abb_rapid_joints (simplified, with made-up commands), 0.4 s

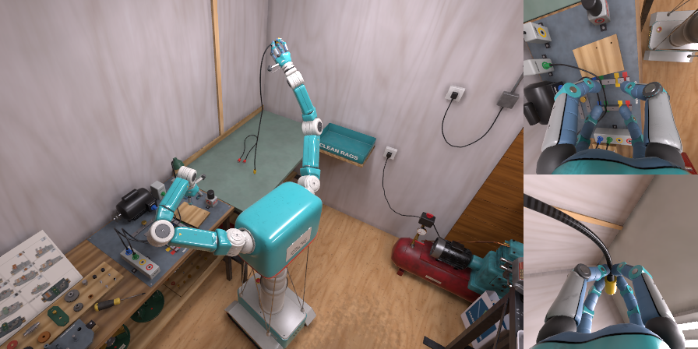R joints 138 69 -58 61 40 -42 63, 453 -384 1747, 79 -9 61, -60 -38 71, 14, tips 0 -10 122, 9 0 123, 0 18 123, -18 0 124. L joints 106 80 -66 116 -66 89 -70, 405 240 1123, 23 -15 -96, -68 -73 -5, 41, tips 0 27 123, 27 0 123, 0 -27 123, -27 0 123. Torso joints 384. Base. Camera -575 797 2226, 51 -56 -65, -72 -70 4
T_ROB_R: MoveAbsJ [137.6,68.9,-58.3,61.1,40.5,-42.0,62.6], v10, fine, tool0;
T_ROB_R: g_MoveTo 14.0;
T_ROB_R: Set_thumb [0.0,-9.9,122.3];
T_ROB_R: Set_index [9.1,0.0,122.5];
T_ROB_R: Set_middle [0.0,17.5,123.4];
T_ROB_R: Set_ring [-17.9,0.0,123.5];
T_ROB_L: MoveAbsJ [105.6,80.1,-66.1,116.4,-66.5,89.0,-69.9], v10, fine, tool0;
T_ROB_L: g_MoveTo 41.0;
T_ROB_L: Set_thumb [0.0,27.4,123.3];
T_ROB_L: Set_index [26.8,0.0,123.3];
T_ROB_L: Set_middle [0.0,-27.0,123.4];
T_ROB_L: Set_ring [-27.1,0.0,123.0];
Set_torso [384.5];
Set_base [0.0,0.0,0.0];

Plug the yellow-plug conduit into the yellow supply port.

T_ROB_R: MoveAbsJ [139.7,66.6,-57.6,60.7,56.1,-42.9,57.1], v200, fine, tool0;
T_ROB_R: g_MoveTo 0.0;
T_ROB_R: Set_thumb [0.0,13.4,106.1];
T_ROB_R: Set_index [-20.4,0.0,97.2];
T_ROB_R: Set_middle [0.0,-18.7,97.5];
T_ROB_R: Set_ring [18.6,0.0,97.9];
T_ROB_L: MoveAbsJ [98.6,74.3,-67.0,119.7,-67.4,69.5,-62.5], v300, fine, tool0;
T_ROB_L: g_MoveTo 42.0;
T_ROB_L: Set_thumb [0.0,27.9,123.3];
T_ROB_L: Set_index [27.6,0.0,123.2];
T_ROB_L: Set_middle [0.0,-27.8,123.4];
T_ROB_L: Set_ring [-28.0,0.0,123.0];
Set_torso [383.5];
